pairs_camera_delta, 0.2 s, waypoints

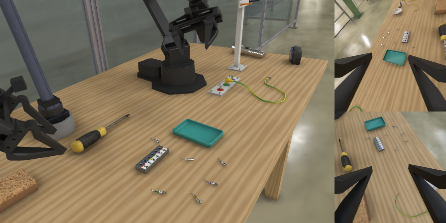R -179 44 414, 60 47 64, 53 37 -76, 66. L 72 -166 712, -5 91 -40, -87 16 46, 66. Camera 408, -5 -87 -49

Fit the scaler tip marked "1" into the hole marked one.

R: position x=+0 y=-2 z=+1 rotation rx=+1.2 ry=+0.4 rz=+0.4 | L: position x=-20 y=+34 z=-15 rotation rx=-3.1 ry=-7.6 rz=+7.2
